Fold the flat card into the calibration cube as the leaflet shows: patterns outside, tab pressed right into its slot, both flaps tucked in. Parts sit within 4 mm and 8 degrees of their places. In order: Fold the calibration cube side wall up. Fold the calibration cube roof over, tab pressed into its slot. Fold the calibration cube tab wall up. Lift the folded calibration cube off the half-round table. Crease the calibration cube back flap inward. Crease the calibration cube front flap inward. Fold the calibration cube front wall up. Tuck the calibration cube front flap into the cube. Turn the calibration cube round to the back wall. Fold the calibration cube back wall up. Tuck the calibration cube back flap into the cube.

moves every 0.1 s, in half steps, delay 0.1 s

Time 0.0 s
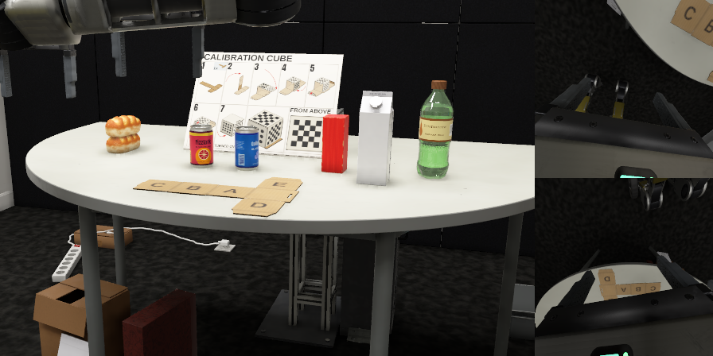C514 R458519485500600500400500510110e499487430 L397531521500600500599500490110e325480515

hold
B500500497
B500500489
B500500478
R501500498 B500500467
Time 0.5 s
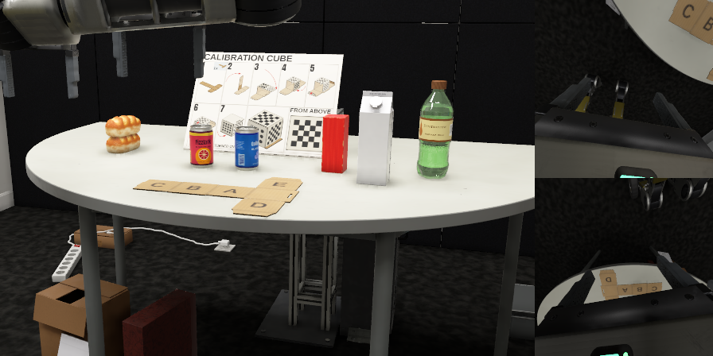C514 R460519482500600500401500513110e499487426 L400531520500600500599500487110e328480516

L501500498 B500500457
R501500498 B500500448
B500500440
L503500500 B500500433
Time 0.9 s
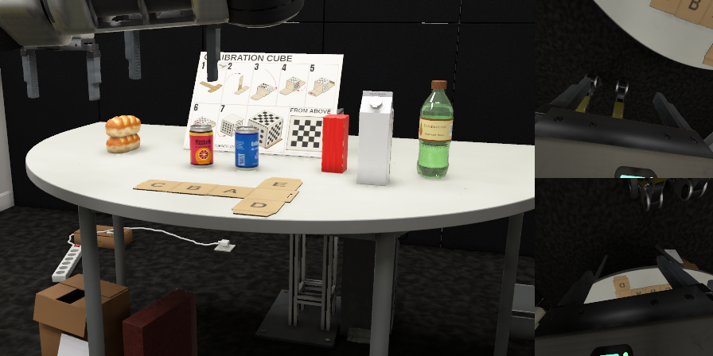C514 R468519468500600500404500528110e497488406 L414531514500600500596500472110e343480521

B500500427
B500500423
B500500421
B500500421
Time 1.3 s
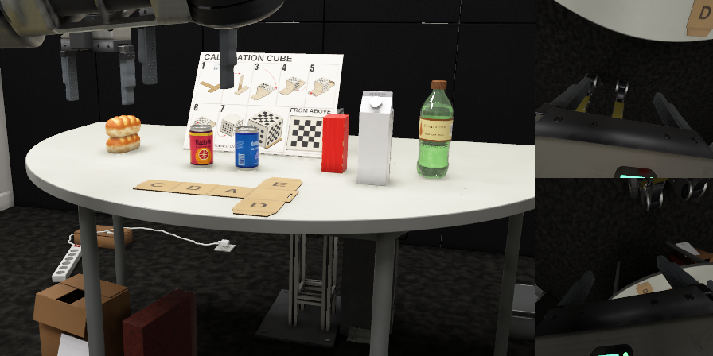C514 R475519447500600500411500546110e492488384 L431531503500600500589500453110e359480524

B500500422
B500500424
B500500428
B500500434
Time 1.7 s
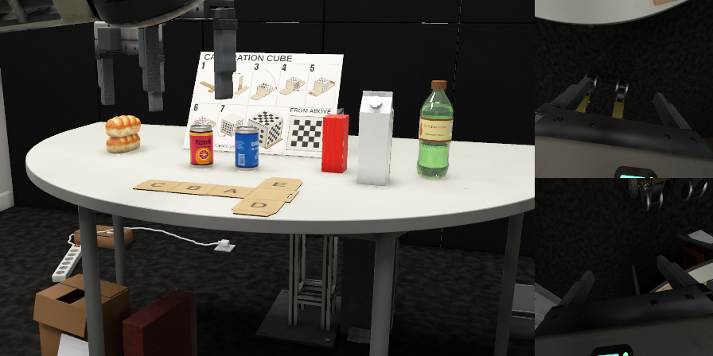C514 R477519418501600500426500568110e476488350 L449531484500600500574500432110e388480522

B500500441
B500500448
L499500502 B500500457
B500500468
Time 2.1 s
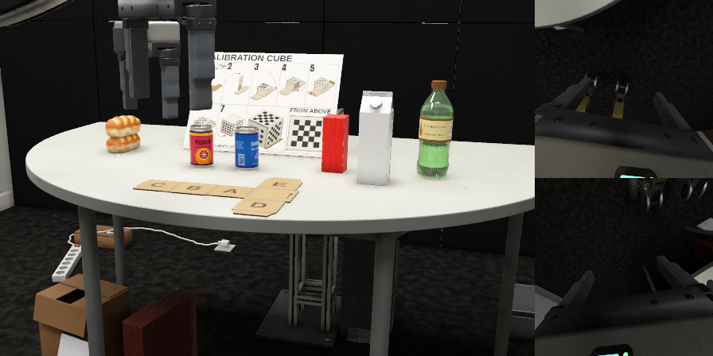C514 R475519401501600500438500579110e463488334 L458531470500600500562500421110e404480517

B500500479
B500500490
R500500503 L499500502 B504500492
B512500484
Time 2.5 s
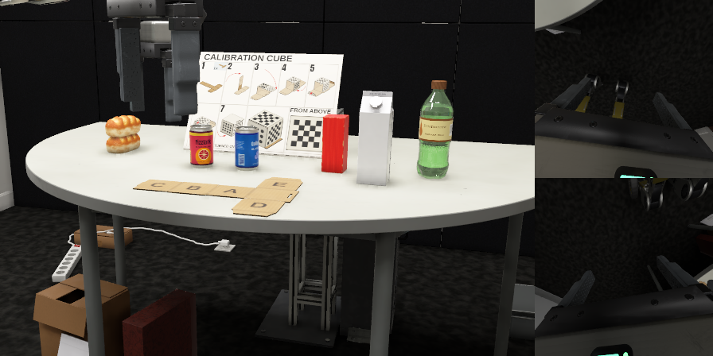C514 R474519397501600500442500581110e459487330 L460531466500600500558500419110e408480516

B523499468
R501502498 B533499454
L504502498 B541498442
R501500498 B547497434
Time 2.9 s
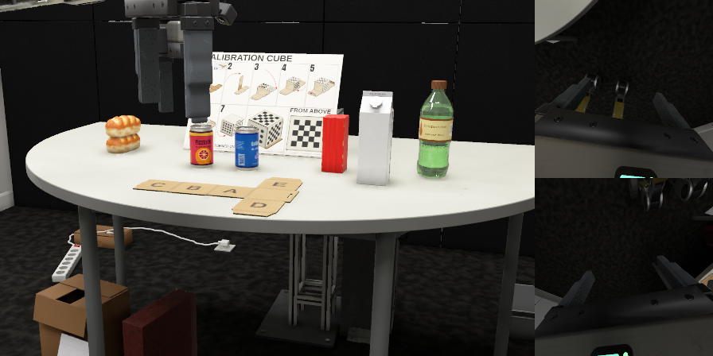C514 R479519392501600500450500587110e458487328 L472531462500600500550500413110e422480517

L501500498 B551497430
B551497429
B549497431
B545497436
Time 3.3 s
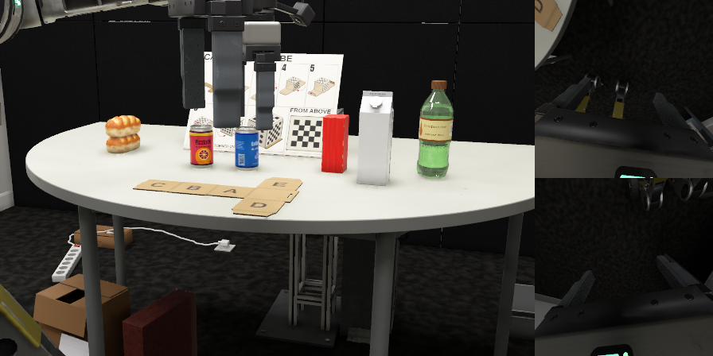C514 R490519378501600500472500596110e453488320 L500531449500600500528500404110e468480513

B539498445
B530498458
B520499472
R499500502 B509500487
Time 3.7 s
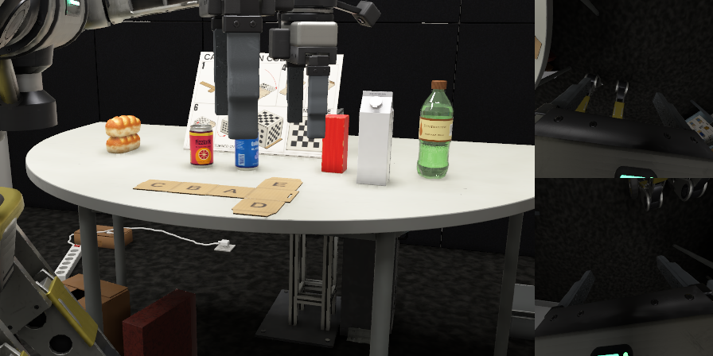C514 R494519369500600500485500599110e450488317 L514531438500600500515500401110e490480506

L497500503 B502500501
B500500513
B503500524
R503500503 L503500503 B505500534
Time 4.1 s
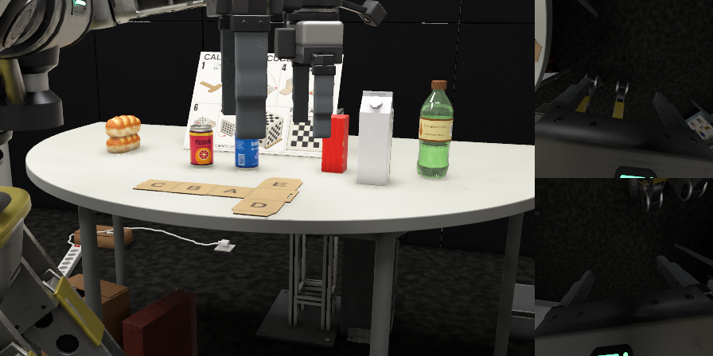C514 R497519372501600500482500598110e455487318 L514531441500600500518500402110e489480509

B507500543
B508501551
B510501559
B511501566
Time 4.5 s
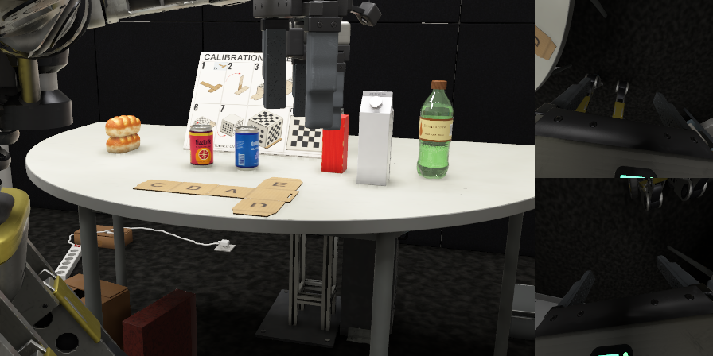C514 R508519384501600500470500595110e471487324 L517531455500600500530500405110e484480517

R502500501 B511500571
L499500502 B511500576
B512501579
B512501580
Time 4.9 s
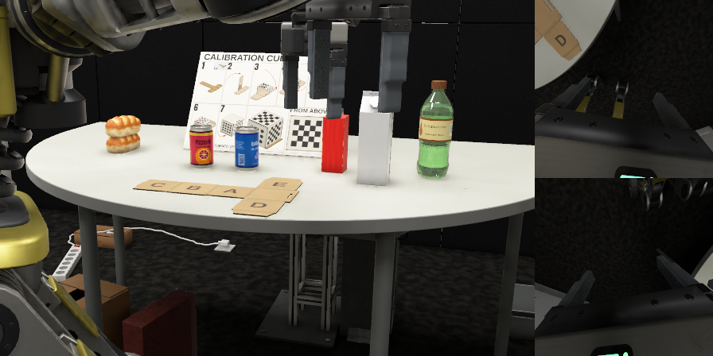C514 R525519411500600500447500585110e506487346 L516531482500600500553500415110e467480535

B512501580
B512501578
B511501576
B510501572
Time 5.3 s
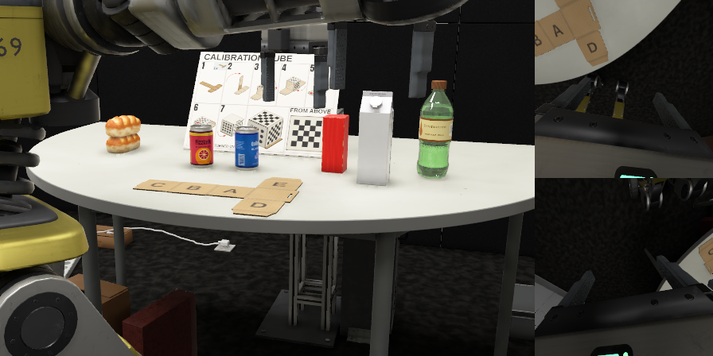C514 R535519440500600500429500570110e531487372 L509531506500600500571500430110e449480547

B510501566
B509500559
B508500551
L501500498 B506500543
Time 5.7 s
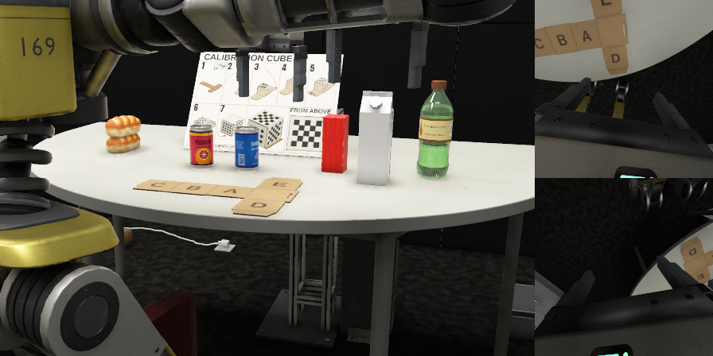C514 R537519463500600500417500556110e546487395 L499531523500600500583500444110e433480552

B505500534
R500500497 B504500524
L501500498 B502500513
hold
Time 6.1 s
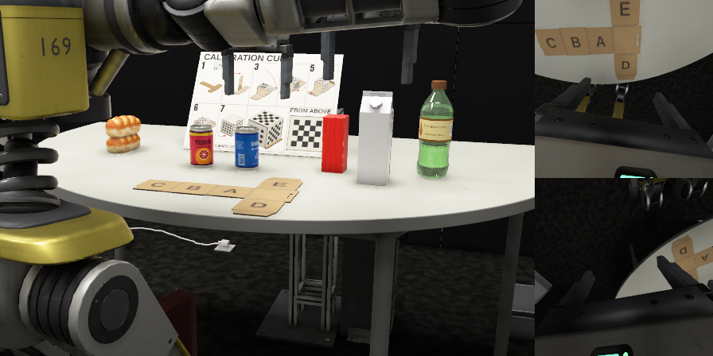C514 R536519473500600500413500549110e551487406 L495531530500600500587500451110e427480554

hold
R501500498
hold
hold
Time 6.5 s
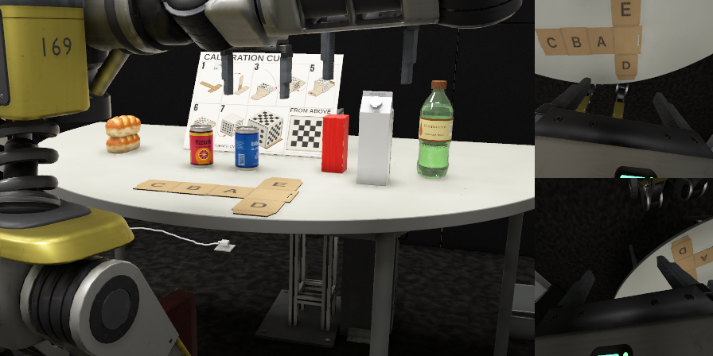C514 R537519472501600500413500549110e551487405 L495531530500600500587500450110e427480553

hold
R500508500e500508500 L500508500e500508500
R500524500e500524500 L500524500e500524500
R500542500e500540500 L500542500e500540500
R500550500e498548499 L500550500e500548500
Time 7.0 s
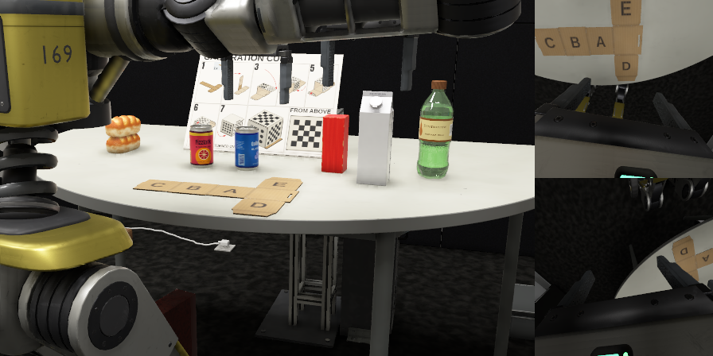C514 R537524472500600500413500549110e551492405 L495536530500600500587500450110e427485553

R500552500e498548499 L500552500e500550500
R500550500e500546500 L500550500e500548500
R500540500e502544501 L500540500e500542500
R500524500e500532503 L500524500e500530500
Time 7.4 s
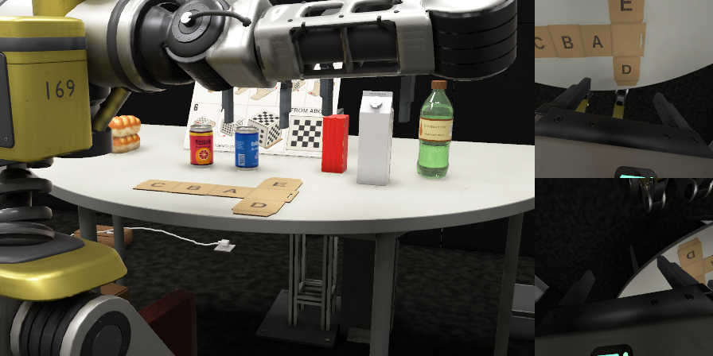C514 R537534472501600500413500549110e551500405 L495546530500600500587500450110e427493553

R500508500
hold
hold
hold
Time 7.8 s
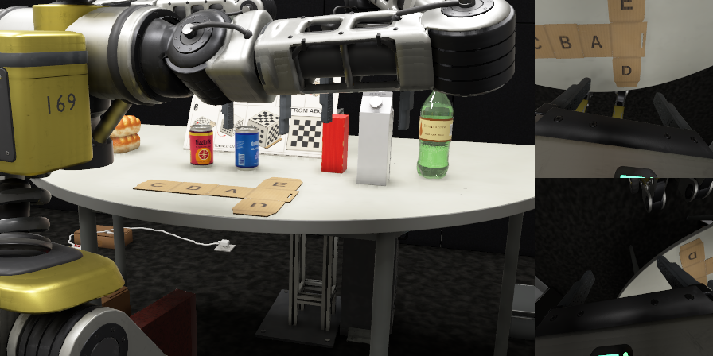C514 R537535472501600500413500549110e551504406 L495548530500600500587500451110e427496553

hold
R486508520500510500496 L488498505491490495494
R468516544500520500500 L473494514481476492500
R448524569500530500500 L457490524469462487500
R437530585500540500500e508414593 L448486527462454484500
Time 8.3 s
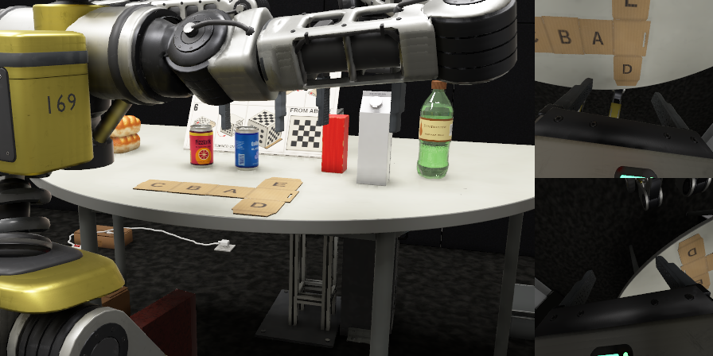C514 R532538479501600500418500558106e553496414 L491547532505599491592492462104e417499559

R430534593500544500500e500412615 L443484531457448482500
R430534596500546500500e491426626 L443482533456448484500
R430536596502546501500e479440631 L443480533457448482500
R429534597503544500500e469454631 L445482535457448482500
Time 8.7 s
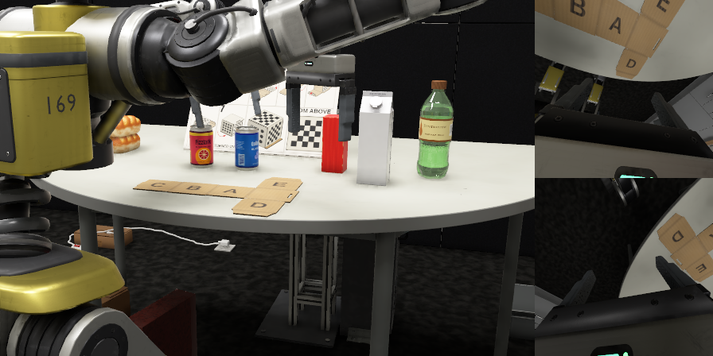C514 R518545499501600499441501581106e551479440 L479543539526591466596474504104e391508566

R429534597503544500500e462472630 L445480535457450482500
R429534597502544501500e453482625 L446480536457450482500
R429534597502546501500e445492618 L447480539457448482500
R429534597503546500500e438502612 L445480540456448481500
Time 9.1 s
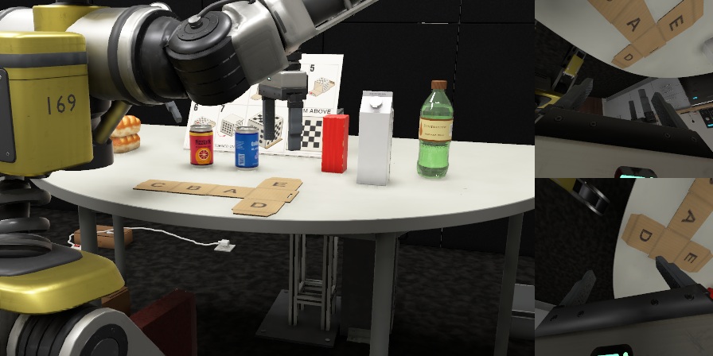C514 R503553519501600499471501596106e541475468 L467539546553572455582471549104e365515563

R430534596503544500500e432510603 L446478543457448482500
R430536596502544501500e428520596 L446478543457450482500
R429536597502544501500e423528589 L444478545457450482500
R433542593503542500500 L444480545460450482500
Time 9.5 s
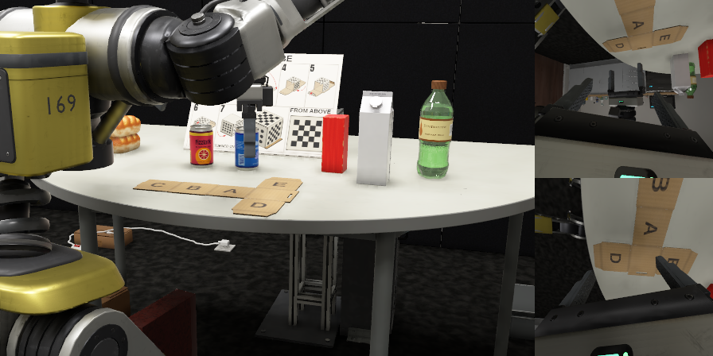C514 R490559537500600499500501600106e530477485 L457535555575552459557481580104e348517555

R446564574503534500500 L455484535468460486500
R464584553502524501500 L469490524478474489500
R483574527502514501500 L487496513488486495500
R495548509 L496498505
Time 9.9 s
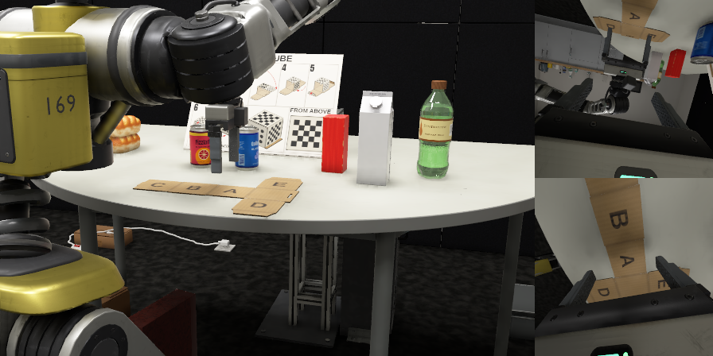C514 R477575554500600499526501597106e515490501 L447531563590535474527500596104e333515543

R500522503503500500500
hold
hold
hold
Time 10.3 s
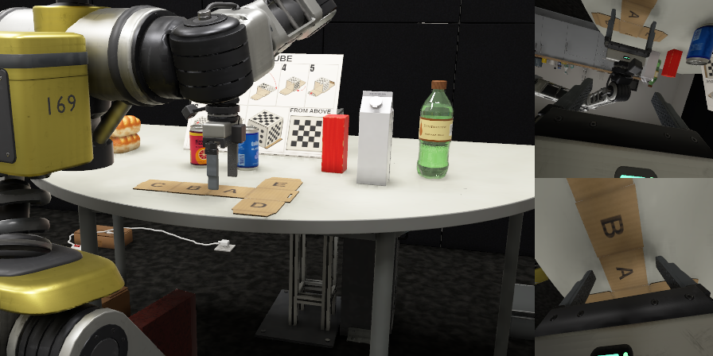C514 R477579554500600500527500596106e515492502 L447531563590534475527500596104e333515543

hold
R501514498500498500494
R501528498
R500526497
R498516499500500500460
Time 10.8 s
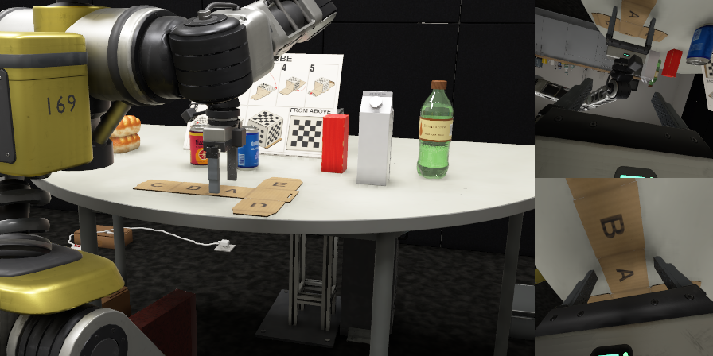C514 R477583554500600500526500597100e515494502 L447531563590535475527500596104e333515543

hold
hold
hold
R500502500502500501500
R500496500504500514500
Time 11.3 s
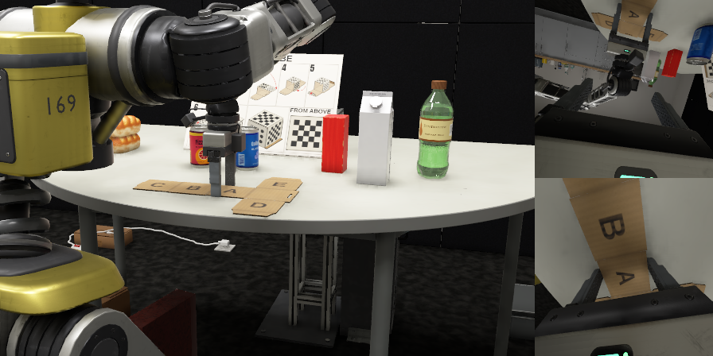C514 R477584554500600500526500597079e515494503 L447531563590535475527500596104e333515543

R502488501508500530500
R504478498513500550500
R507470498515498563500e604542435
R511468496518500569500e602560421
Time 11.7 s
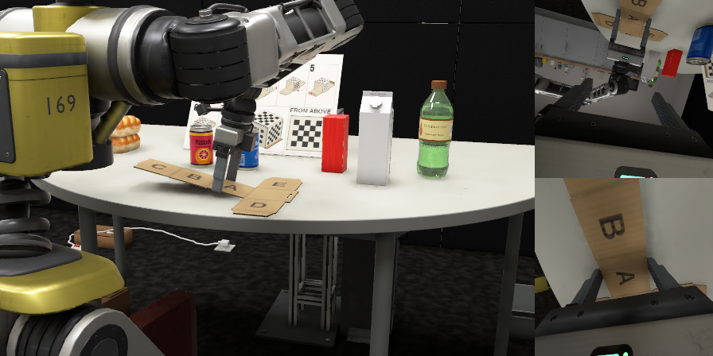C514 R478579554468595508525500597079e531499493 L447531563590534475527500596104e333515543

R515468497516500571500
R519470495516500571500
R525472495519500571500 L504502498500500497500
R529478493519500571500 L522516492498500493500
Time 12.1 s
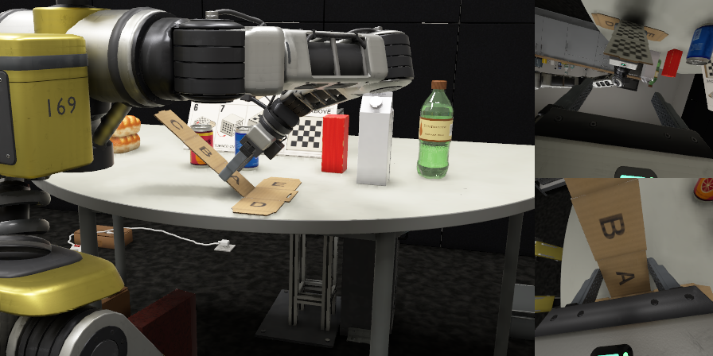C514 R481573553431570518525500597079e544512481 L447531563591534475527500596104e333516543

R532480493518500569500 L546532486496500489500
R533484491516502571500 L572552479495500481500e538538529
R535488493518502569500 L593566473493498474500
R529494493516502555500 L605568471493498474500
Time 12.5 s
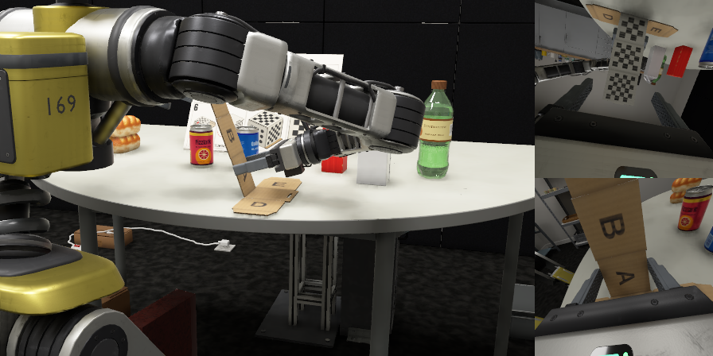C514 R489569551405519525525500597079e545538468 L461541559594520474527500596104e342524549

R519498495512500539500 L611562467494498476500
R510498498505500519500 L616546467495498481500
L617532470496500486500
L589518478498500493500
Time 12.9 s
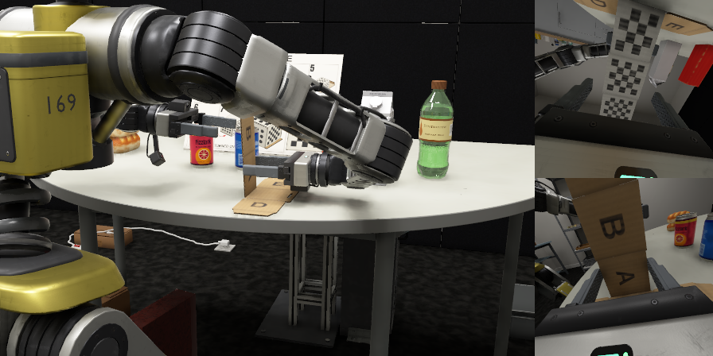C514 R491569550403501526526500597079e541544468 L486551551596505473527500596104e362544553

L553508487500498497500
L522502495
hold
L500500500500500500500
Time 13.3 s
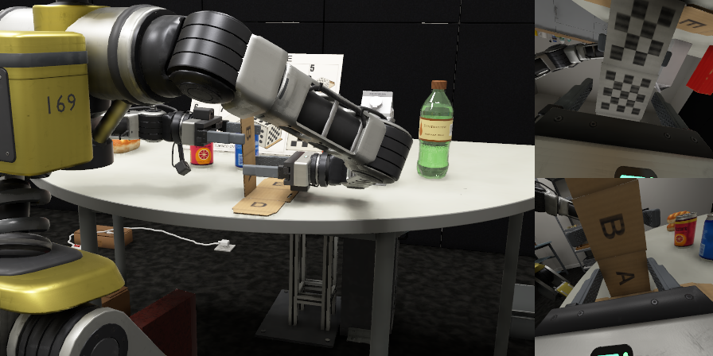C514 R491569550403501526526500597079e541544468 L493553550597504474526500597104e369546554

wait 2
L500500500500500500460
L500500500500500500460
L500500500500500500468
R502500501
